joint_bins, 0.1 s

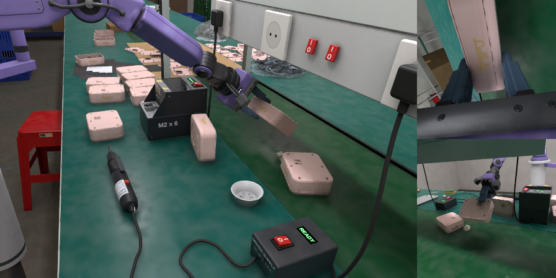R joints 36 -81 81 43 -129 -4 38, 592 428 125, 52 60 -61, -40 -45 -80, 42. Camera 755 -351 441, -32 82 -47, 92 39 4

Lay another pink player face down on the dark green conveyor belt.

109 149 142 108 129 125 125 102
